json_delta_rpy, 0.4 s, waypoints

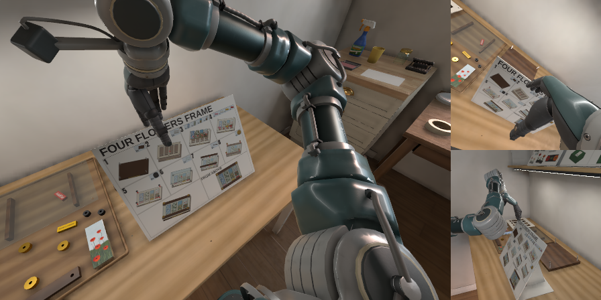R 428 -115 327, -21 0 -98, 98 -2 -21, 96, tips 15 -12 123, 21 106 124, 4 106 125, -13 107 122, -28 104 102. Base. Head -38 46. Camera 116 -53 562, 55 -42 -72, -61 -79 0

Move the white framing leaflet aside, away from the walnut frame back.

{"arm": {"position": {"x": 58.4, "y": -32.3, "z": -0.4}, "rotation": {"roll": 0.3, "pitch": 8.9, "yaw": 0.0}, "grip": 0.77, "thumb": {"thumb_x": 0.2, "thumb_y": 15.4, "thumb_z": 0.9}, "index": {"index_x": -0.1, "index_y": -16.0, "index_z": 1.1}, "middle": {"middle_x": 0.0, "middle_y": -15.8, "middle_z": 0.0}, "ring": {"ring_x": 0.1, "ring_y": -16.1, "ring_z": 0.1}, "little": {"little_x": 0.1, "little_y": -8.7, "little_z": 4.4}}, "base": {"forward": 0.1, "left": 0.2, "turn_left": 0.0}}
